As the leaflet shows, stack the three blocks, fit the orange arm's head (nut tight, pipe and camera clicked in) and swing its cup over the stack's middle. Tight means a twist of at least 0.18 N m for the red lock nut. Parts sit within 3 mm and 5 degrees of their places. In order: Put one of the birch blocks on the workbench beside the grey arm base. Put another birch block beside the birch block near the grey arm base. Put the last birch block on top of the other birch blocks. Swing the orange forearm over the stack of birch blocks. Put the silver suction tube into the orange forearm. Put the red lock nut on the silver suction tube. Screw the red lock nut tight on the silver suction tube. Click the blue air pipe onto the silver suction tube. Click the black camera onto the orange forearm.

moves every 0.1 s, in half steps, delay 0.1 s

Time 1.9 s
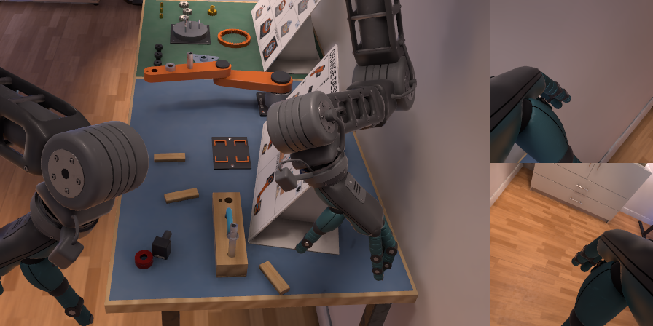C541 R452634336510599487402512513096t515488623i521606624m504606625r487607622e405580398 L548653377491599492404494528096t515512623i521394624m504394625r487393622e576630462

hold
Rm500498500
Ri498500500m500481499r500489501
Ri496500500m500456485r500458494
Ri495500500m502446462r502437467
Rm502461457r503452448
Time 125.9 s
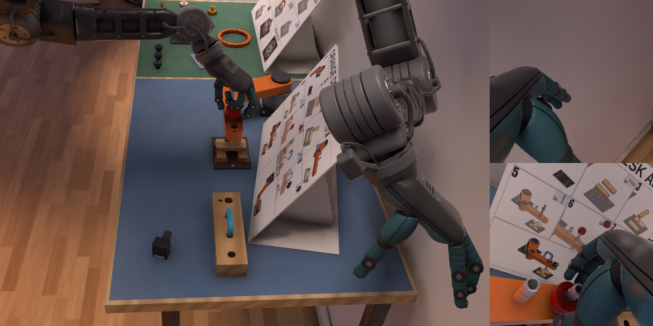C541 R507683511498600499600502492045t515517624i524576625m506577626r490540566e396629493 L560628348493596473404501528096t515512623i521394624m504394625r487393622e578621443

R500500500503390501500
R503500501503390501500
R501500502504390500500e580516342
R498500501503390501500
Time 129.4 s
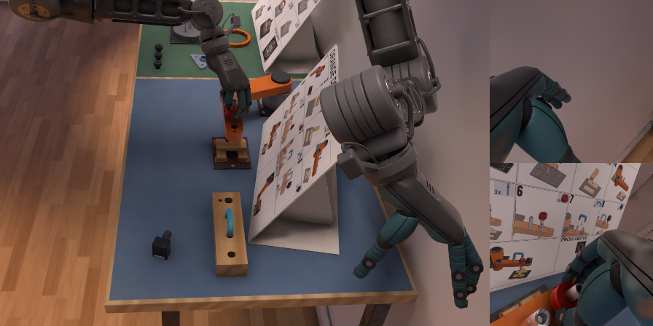C541 R507683511499600500558501419028t515525624i524568625m506568625r490543556e403621516 L560628348493596473404501528096t515512623i521394624m504394625r487393622e578621443

Rt500499500i500501500m500501500r500499500
Rt500498500i500503500m500503500r500499501
Rt500497500i500505500m500505500
R500500500t500495500i500507500m500507500r500499503
Rt500494500r500499505
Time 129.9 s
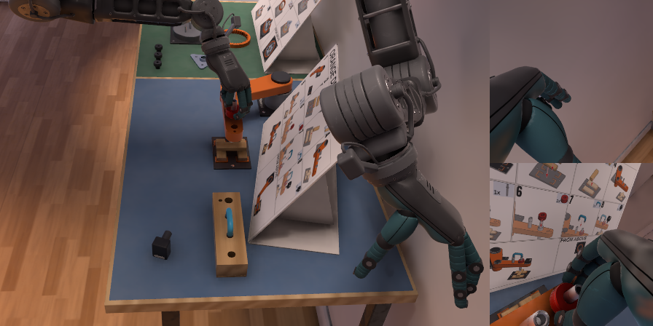C541 R507683510499600500558501419036t515521624i524572625m506572625r490542557e404621516 L560628348493596472404501528096t515512623i521394624m504394625r487393622e578620443

Rt500497500r500499505
Rr500499506
R500500500501474502500
R500500500501432502500r500500503e463520443
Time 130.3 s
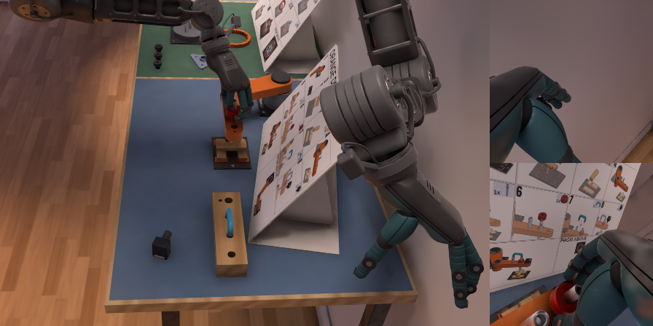C541 R507683511499600500559501419044t515517624i524576625m506576625r490540564e403621515 L560628348493596473404501528096t515512623i521394624m504394625r487393622e578621443

R499500498500402500500
R499500498500392500500e464536389
R501498502502390499500
R503500501502390499500e507542356
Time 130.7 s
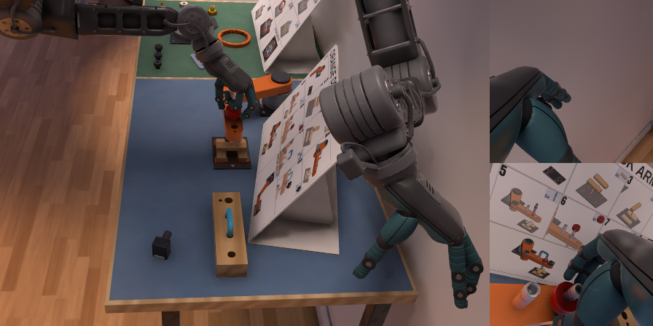C541 R507683511498600500596502473044t515517624i524576625m506576625r490540566e396628494 L560628348493596472404501528096t515512623i521394624m504394625r487393622e578621443

R500500500502390499500
R500500500502390499500
R498498501503390501500
R498500501503390501500
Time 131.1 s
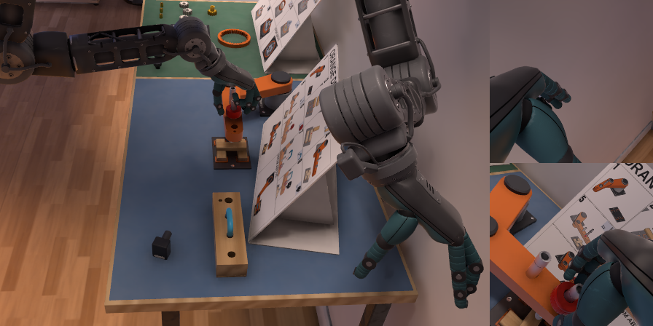C541 R507683510499600499588501547044t515517624i524576625m506576625r490540566e405634464 L560628348493596472404501528096t515512623i521394624m504394625r487393622e578621443

R500500500503416501500
R500500500503458501500
R498500504502488503500
hold
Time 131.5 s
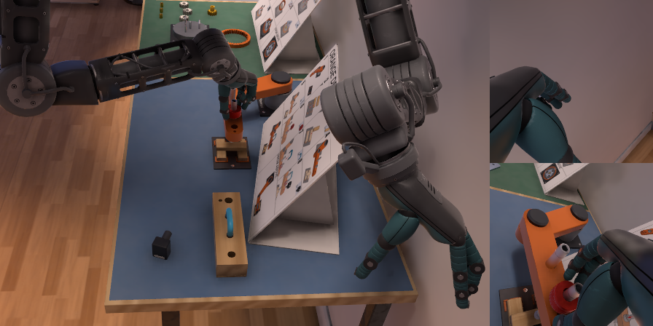C541 R507683510499600500557501582044t515517624i524576625m506576625r490540566e415634451 L560628348493596473404501528096t515512623i521394624m504394625r487393622e578621443

hold
Rt500501500i500499500m500499500
Rt500505500i500495500m500496500
Rm500496500
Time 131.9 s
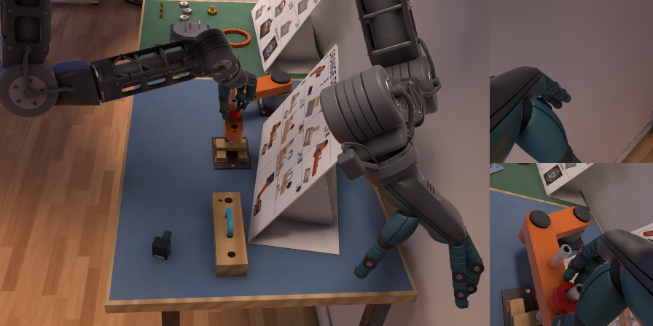C541 R507683510498600500557501582043t515517624i524575625m506575625r490540566e416634451 L560628348493596472404501528096t515512623i521394624m504394625r487393622e578621443

Rt500505500i500495500m500496500
Rt500504500i500495500m500496500
Rt500504500i500495500m500496500
Rt500499500i499500500m500496500
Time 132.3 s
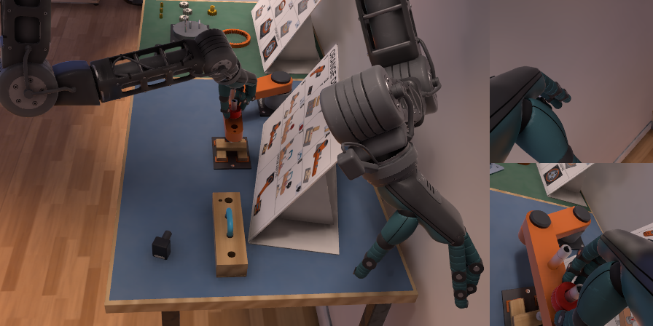C541 R507683510498600500557501582032t515523624i524569626m506570625r490540566e416634451 L560628348493596473404501528096t515512623i521394624m504394625r487393622e578621443

R500500500500526500500t500501500i499499500m499500500
R502500499500568500500t501509498i499496499m500498499r500500499
R500500500500598500500t502516496i499492498m500495498r500500497
R500498500499610498500t502519495i499490497m500492497
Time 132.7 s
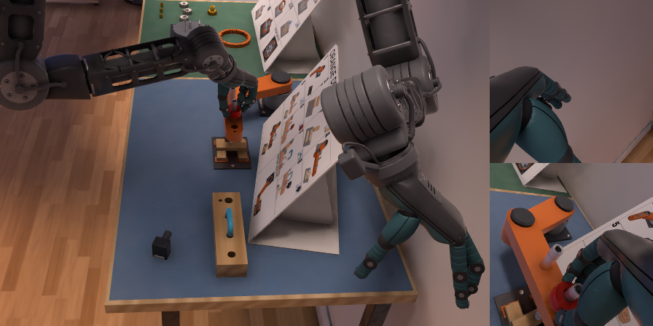C541 R507683510498600501584502555029t514524624i524569625m506568625r490540564e406634464 L560628348493596472404501529096t515512623i521394624m504394625r487393622e578621443

R502498499499610498500r500500497
R502498499499610498500t503518496i499490498r500500497
R502498499497610499500e478458651
R502498499497610499500r500500497
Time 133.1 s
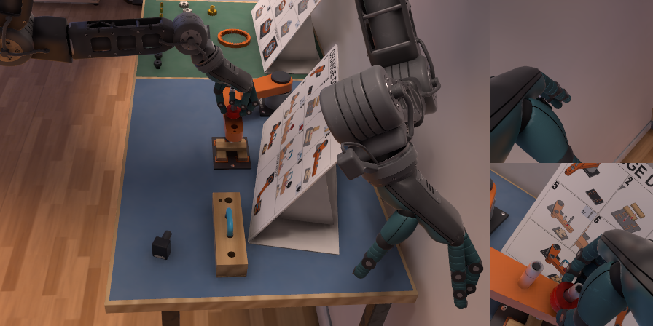C541 R507683510498600501596502472028t513524624i525568625m506567624r490540560e396628495 L560628348493596473404501529096t515512623i521394624m504394625r487393622e578621443

R502500499497610499500e526460622
R503500501497610499500t504519495m500494498r500501497
R502498499497584499500
R502498499497544499500
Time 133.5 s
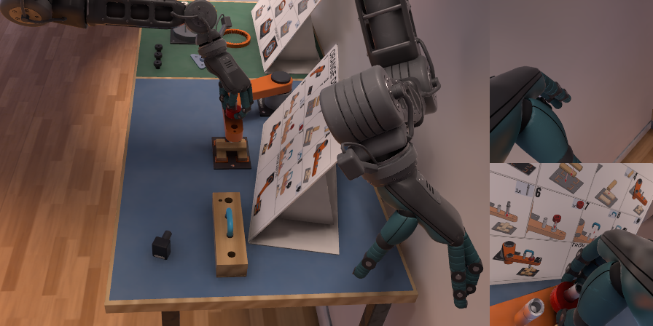C541 R506683511499600501560501420028t513524624i525567625m506567624r490541557e402621516 L560628348493596473404501529096t515512623i521394624m504394625r487393622e578621443

Rt506518495r500501499
hold
Rr500501499
Rt502509498i499496499m500497499
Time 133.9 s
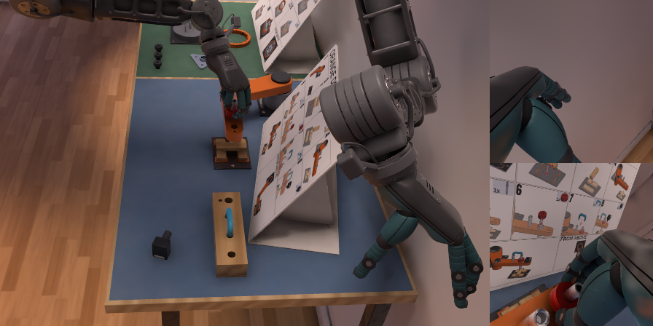C541 R506683511499600500558501419028t514524624i525568625m506567624r490543556e404620517 L560628348493596473404501528096t515512623i521394624m504394625r487393622e578621443

Rt499500500i500501500m500501500r500499501
Rt499498500i500502500m500503500r500499501
Rt500496500i500504500m500505500
Rt501494500i500508500m500508500r500499503
Rt502494500r500499505
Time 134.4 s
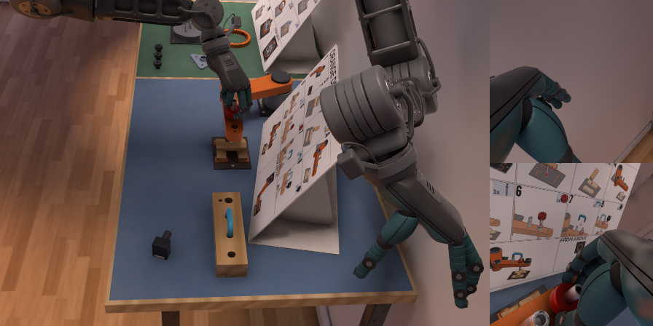C541 R507683510499600500558501419039t514519624i525573626m506573625r490541558e404620517 L560628348493596472404501528096t515512623i521394624m504394625r487393622e578621443

Rt501498500i499504500m500503501r500499506
Rm500501501r500500505
R501500502500474500500r500500504e485510474
R501500502501432502500
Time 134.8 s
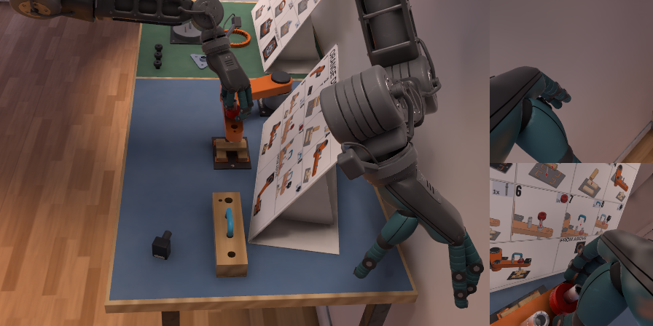C541 R507683511499600500563501422045t515517624i524577626m506576625r490540565e403621516 L561628348493596473404501528096t515512623i521394624m504394625r487393622e578621443

R497502499501402502500e452530412
R499500498500392500500
R502498499501390497500e481542371
R502498499502390499500
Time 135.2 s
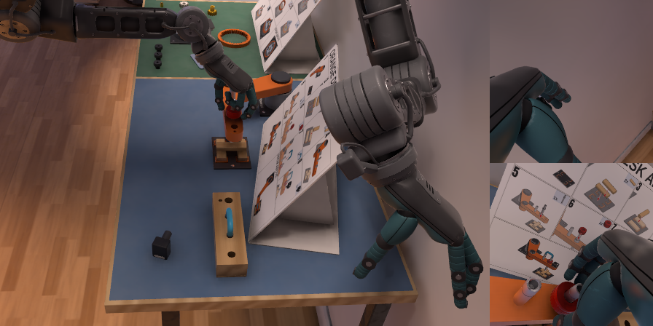C541 R507683511498600500600501492045t515517624i524577626m506576625r490540566e396628496 L560628348493596473404501528096t515512623i521394624m504394625r487393622e578621443

R499500498502390499500
R500498500503390501500
R499500503503388501500
R501500502503388501500
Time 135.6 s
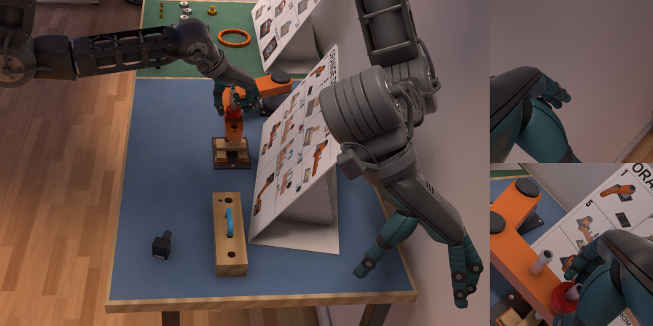C541 R507683510499600499577501563045t515517624i524577626m506576625r490540566e405634466 L560628348493596472404501528096t515512623i521394624m504394625r487393622e578621443

R500500500503416501500
R500498500503458501500
hold
hold
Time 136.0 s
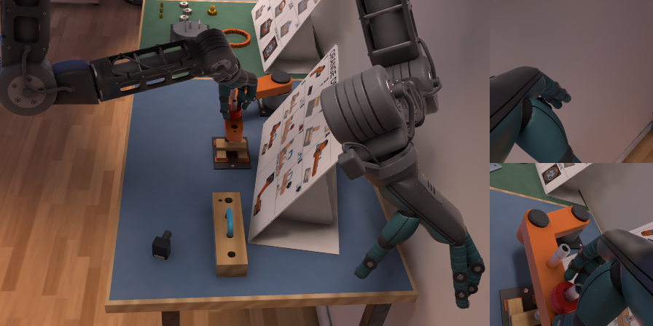C541 R507683510499600500557500582045t515517624i524577626m506576625r490540566e415634453 L560628348493596473404501528096t515512623i521394624m504394625r487393622e578621443

Rt500501500i500498500m500498500
R500500500t500505500i500495500m500495500
R498500501501500502500i500495500m500495500
Rt500504500i500494500m500495500
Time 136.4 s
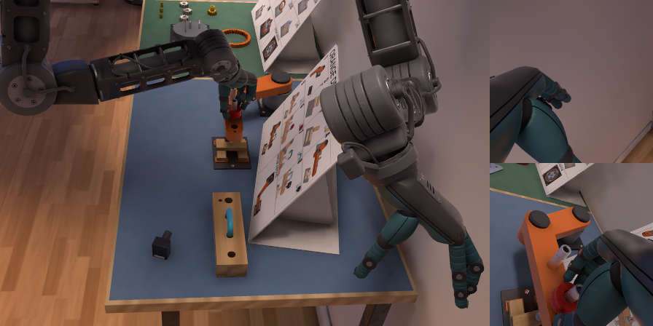C541 R507683511498600501557500582037t515520624i524572626m506572625r490540566e415634453 L560628348493596473404501528096t515512623i521394624m504394625r487393622e578621443

R500500500t500504500i500494500m500495500
Rt500504500i500494500m500495500
Rt500499500i500499500m500499500
Rt501507499i500496499m500497499
R500500500498506501500t501514497i499493498m500494497r500500497
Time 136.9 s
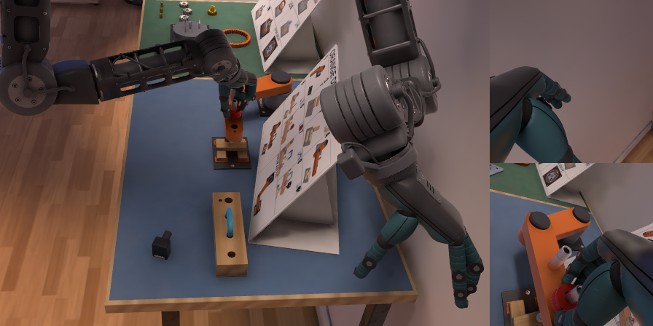C541 R507683511498600501557500582031t515522624i524568626m506569626r490540566e415634453 L560628348493596473404501528096t515512623i521394624m504394625r487393622e578621443

R500500500498542501500t502519495i499491497m500491496
R500500500500582500500r500500497
R500500500499604498500t501519495i498490497m500491497r500500497
R502500499499610498500
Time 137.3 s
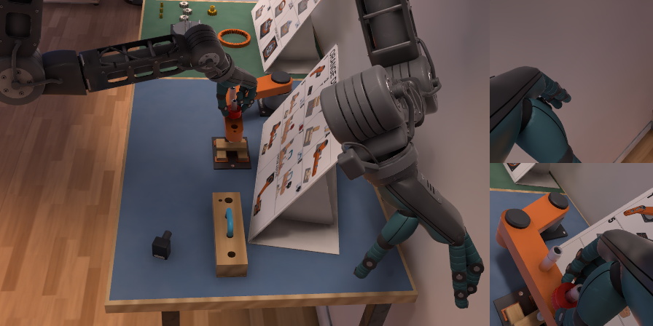C541 R507683511498600501588502548028t515525624i524567625m507568625r490540562e403634468 L560628348493596473404501529096t515512623i521394624m504394625r487393622e578621443

R502498499497610499500t502518496m499490497r500500497e442468653
R501498497497610499500
R501500497497610499500r500501497e490456643
R499500498497610499500
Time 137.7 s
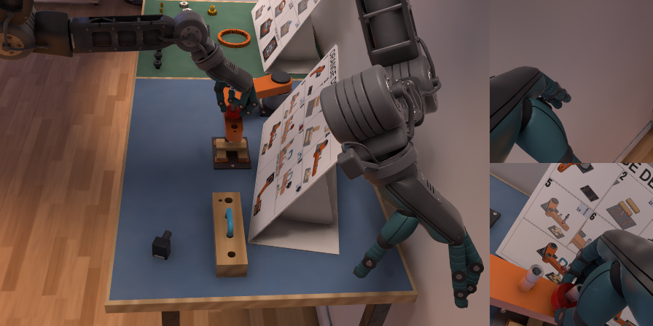C541 R507683511498600501596502474028t516524624i524567625m506567625r490541558e396627498 L560628348493596473404501529096t515512623i521394624m504394625r487393622e578620443

R499500498497610502500e536462614
R499500498497602502500r500501499
R499500498497566499500
R499500498497528499500
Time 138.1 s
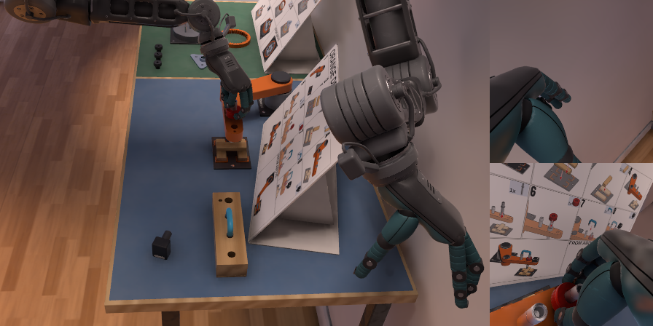C541 R507683511498600501560502420028t516524624i524567625m506567625r490542557e403620517 L561628348493596473404501529096t515512623i521394624m504394625r487393622e578621443

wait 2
Rt500514497i499492499m500493498r500501499
Rt500505499i500497499m500498499r500501500
Rt500499500i500501500m500501500r500499500
Rt500497500i500503500m500503500r500499501
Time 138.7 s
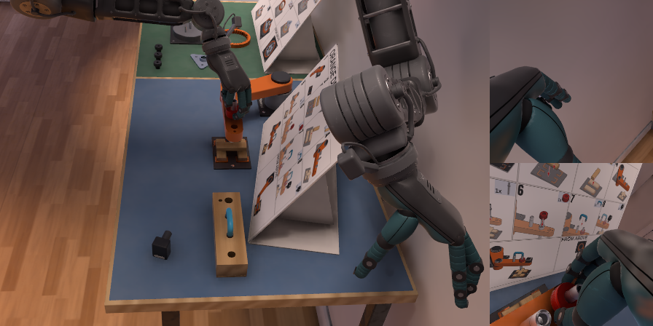C541 R507683511498600500558501419029t516523625i524568625m506568625r490543556e404620517 L561628348493596473404501528096t515512623i521394624m504394625r487393622e578621443

Rt500495500i500505500m500505500
Rt499493500i500508500m500508500r500499504
Rt499496500r500499505
Ri500503500r500498506
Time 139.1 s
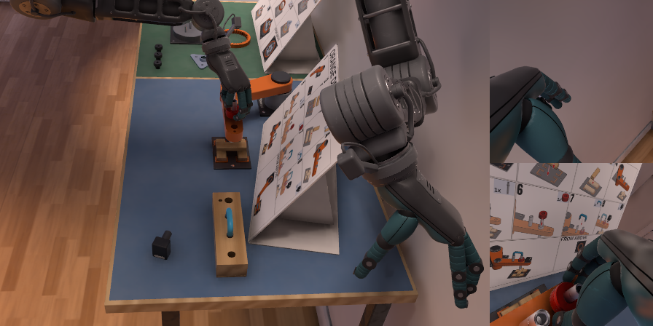C541 R507683511498600500558501419043t516517625i524575625m506575625r490541559e404620517 L560628348493596472404501528096t515512623i521394624m504394625r487393622e578621443

Rm501501500r500499505
Rr500500504
R500500500500492500500
R500500500500458500500
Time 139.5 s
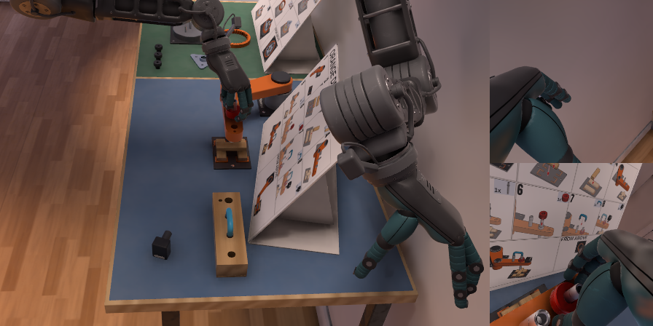C541 R507683511498600500560501420045t515516625i524577625m507577625r490540565e404620517 L560628348493596473404501528096t515512623i521394624m504394625r487393622e578621443

R500500500501418502500t500501500e456524433
R499498498503396501500
R501498497502390499500e470540383
R502498499502390499500
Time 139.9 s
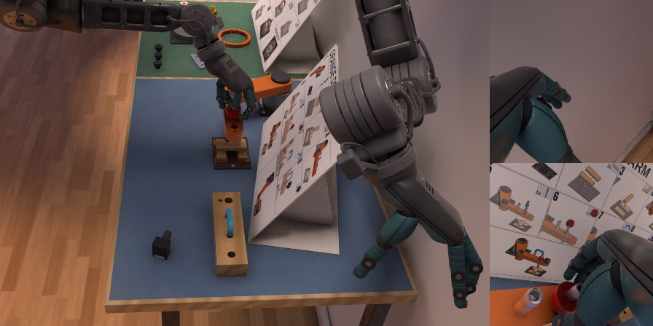C541 R507683511497600500593503463045t515517625i524577625m507577625r490541566e396626500 L560628348493596472404501528096t515512623i521394624m504394625r487393622e578621443

R502500499502390499500e516544351
R500498500503390498500
R500498500504390500500
R498500501503390501500
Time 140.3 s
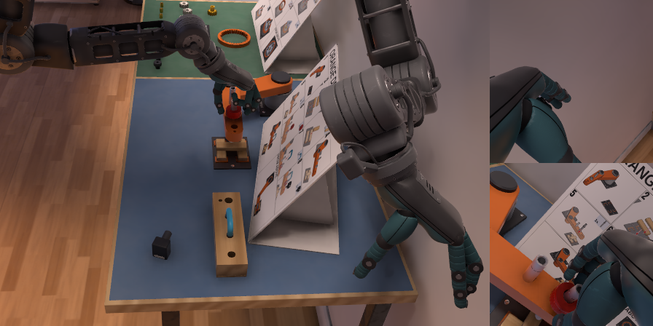C541 R507683510498600499593502537044t515517625i524577625m507577625r490541566e402634471 L560628348493596472404501528096t515512623i521394624m504394625r487393622e578621443

R499502503503396501500
R500500500503432501500
hold
R497500502502494503500
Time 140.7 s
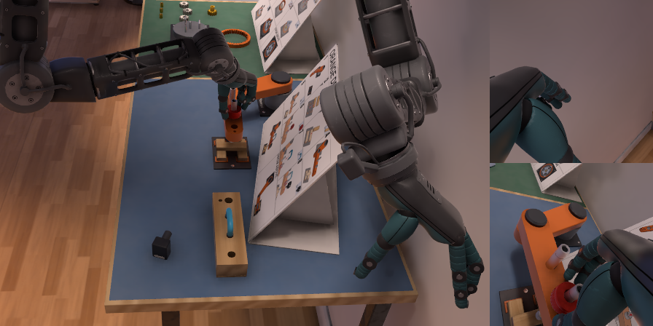C541 R507683510499600500557501582044t515517625i524577625m507577625r490541566e415635454 L561628348493596472404501528096t515512623i521394624m504394625r487393622e578621443

R498500501501498502500
hold
Rt500505500i500495500m500495500
hold
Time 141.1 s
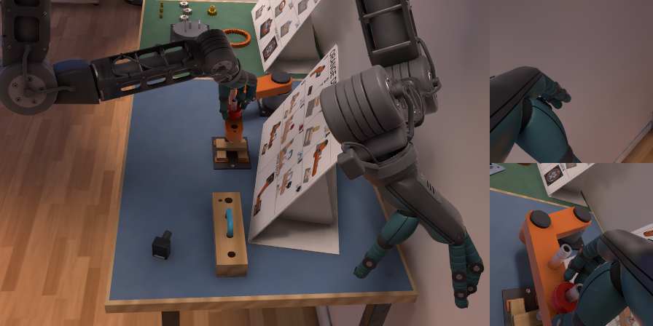C541 R507683510498600500556501583044t515517625i524576625m507577625r490541566e415635453 L561628348493596472404501528096t515512623i521394624m504394625r487393622e578621443

R502500499499500498500t500505500i500495500m500495500
Rt500505500i500494500m500495500
Rt500505500i500495500m500495500
Rt499500500i500499500m500495500
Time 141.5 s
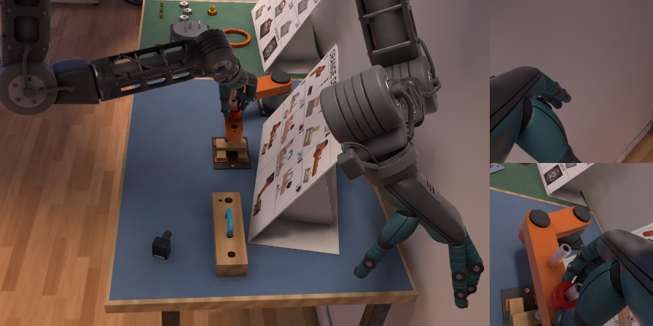C541 R507683510499600500556501583031t515523625i524569626m507569626r490541566e415634453 L560628348493596473404501528096t515512623i521394624m504394625r487393622e578621443

Rt500505499i499497499m500498499
Rt501512497i499494498m499496498r500500498
R499500498500508500500t502519495i499490498m499493497r500500497
R500500500500544500500t502520495i499490498m500491497
R500500500500582500500i498489498m500491497r500500497
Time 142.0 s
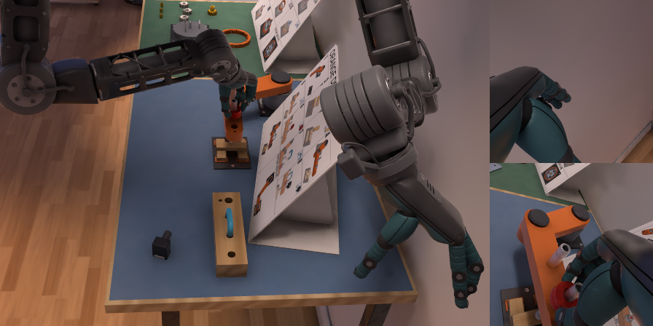C541 R507683510498600500565501576028t515525624i525569626m506568625r490541563e412635456 L561628348493596472404501528096t515512623i521394624m504394625r487393622e578621443

R498500501500496500500i498489497r500500497
Rt502519495
Ri499491498m500493498r500500497
hold
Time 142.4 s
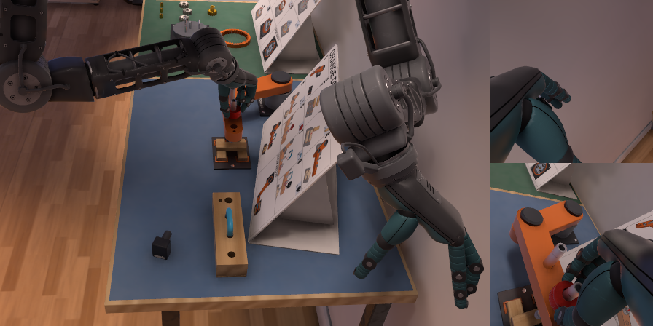C541 R507683510499600500564501577028t516525625i524569626m506568625r490541559e412635455 L561628348493596472404501528096t515512623i521394624m504394625r487393622e578621443

Ri498489497r500501497
R500500500500500500500
R498500501500528500500
R500500500500568500500m500492497r499501499
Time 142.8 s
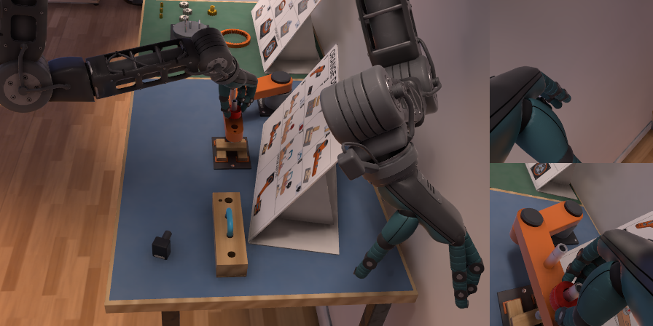C541 R507683510498600500573501568028t515525624i524569626m506568625r490542557e411635457 L561628348493596472404501528096t515512623i521394624m504394625r487393622e578621443

R500500500500596500500
R500500500500602500500
R500500500499584498500
R502500499497560499500
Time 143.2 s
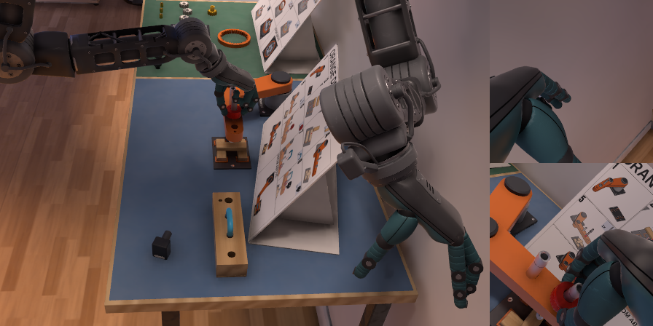C541 R507683510498600501599502512028t511525624i524568625m507569625r489542556e397632482 L560628348493596473404501529096t515512623i521394624m504394625r487393622e578621443

R502500499500500500500t507519495m499490497r500501500
hold
Rt509520495
hold
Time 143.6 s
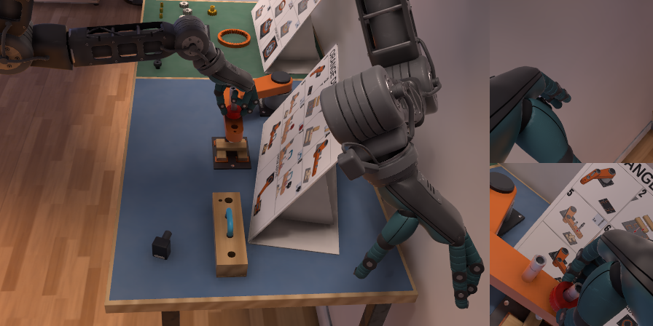C541 R507683510498600501598502517028t514525624i524568625m506567625r489543556e397632482 L560628348493596472404501528096t515512623i521394624m504394625r487393622e578621443

hold
hold
Rt506528490i498486496m500488495
R500500500500502500500t507532488i498484495m500487494
R500500500499508498500m500486494
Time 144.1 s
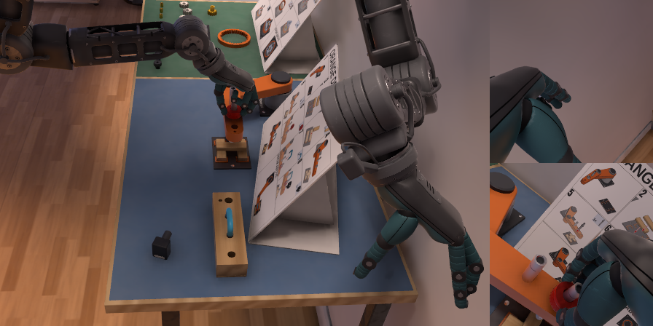C541 R507683510498600501599502517027t514526624i525568625m506567625r489543556e397632482 L560628348493596472404501528096t515512623i521394624m504394625r487393622e578621443

R499498503499514498500i497484495
R499498503497518499500m500487495
R501500502498520501500t508531489i496483495
R501500502500520500500
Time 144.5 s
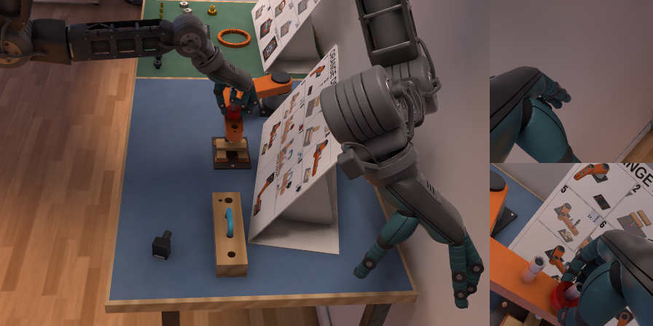C541 R507683510498600500600502506026t512526624i525568625m506567625r489543556e396630487 L560628348493596473404501528096t515512623i521394624m504394625r487393622e578621443

R500500500500520500500t511531489
R500500500500520500500
R500500500500520500500
R500500500499516498500
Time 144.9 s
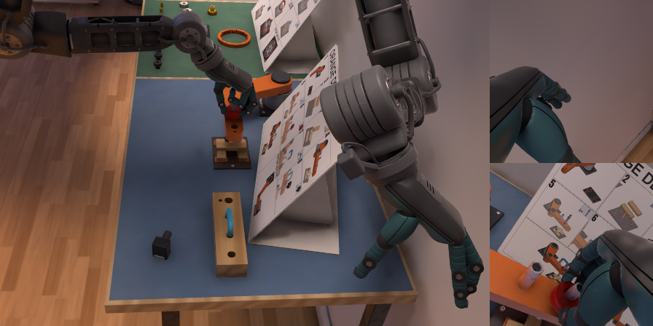C541 R506683510498600500600502493027t511526624i525568625m506568625r489543556e395629493 L560628348493596473404501528096t515512623i521394624m504394625r487393622e578621443

R502500499499510498500t513531488m499485494
R502500499500508500500
R501500497500508500500
R500500500500500500500
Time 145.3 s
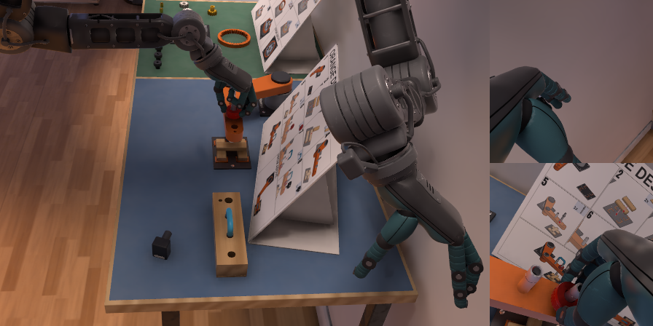C541 R507683511499600500599501488026t515526624i525567625m505568625r489543556e395628495 L560628348493596473404501528096t515512623i521394624m504394625r487393622e578621443

hold
hold
hold
hold
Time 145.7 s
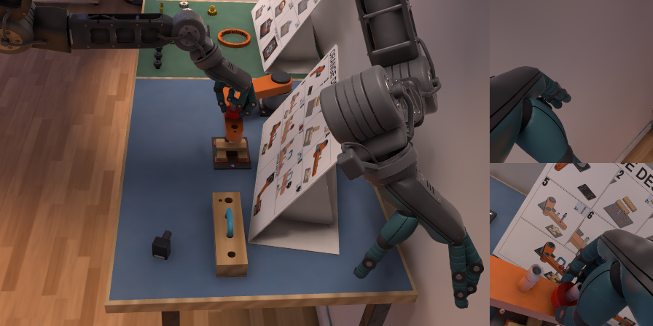C541 R506683511499600500599501490026t515526624i525567625m505568625r489543556e395628494 L560628348493596473404501528096t515512623i521394624m504394625r487393622e578621443

hold
R502500499500508500500
R502500499498516501500
R500500500498516501500
R500500500500512500500
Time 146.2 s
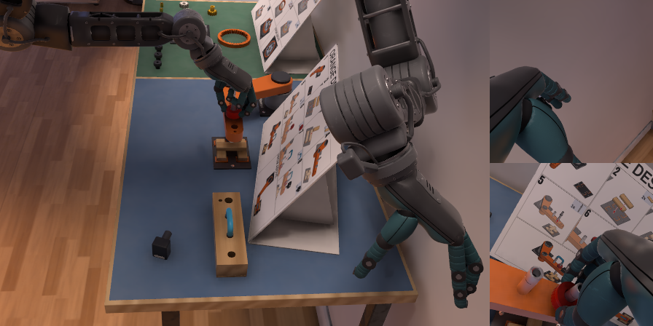C541 R506683511498600500598502483026t515526624i525567625m505568625r489543556e395627497 L560628348493596473404501528096t515512623i521394624m504394625r487393622e578621443

R502500499500496500500
R502500499500494500500
hold
Rt507531489
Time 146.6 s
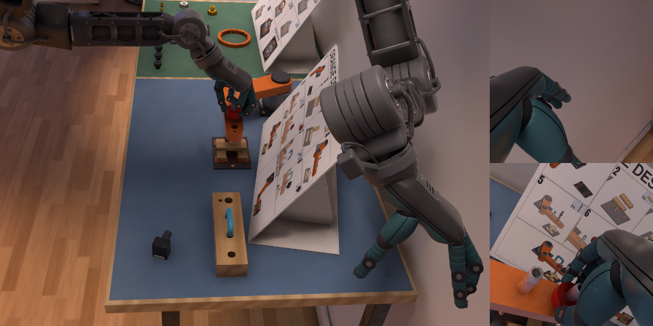C541 R507683511498600500599502485026t516526624i525567625m505568625r489543556e395627497 L560628348493596473404501528096t515512623i521394624m504394625r487393622e578621443

hold
Rt504519494i498490497m500491496
Rt501503500i500498500m500498500
Rt501498500i500502500m500502500
Rt501497500i500504500m500504500
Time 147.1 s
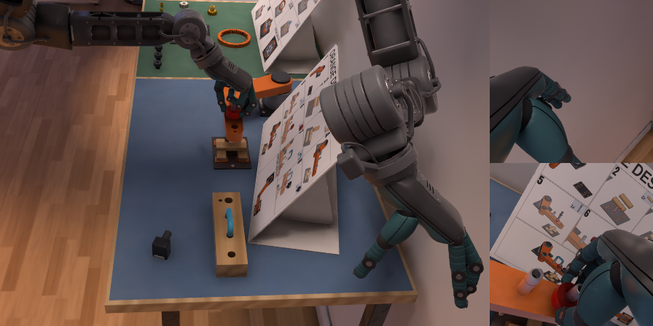C541 R507683511498600500599502484031t515523625i525569626m505569625r489543556e395627497 L560628348493596473404501528096t515512623i521394624m504394625r487393622e578621443

Rt501493500i500508500m500508500r500499501
Rt500492500i499509500m501507500r500499505
Rt499495500i499505500m501504500r501497507
Rt499499500r501498507
